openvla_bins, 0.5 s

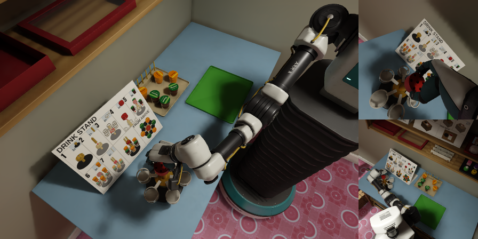R -63 165 745, -1 53 85, -92 -32 20, 50, tips 15 14 124, 24 79 125, 7 79 125, -10 43 56, -22 42 51. Base. Camera 1745, 0 -54 -84

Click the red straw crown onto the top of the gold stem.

128 133 137 128 128 128 95 128 128 128 128 128 128 128 128 128 128 128 128 128 128 128 128 128 128
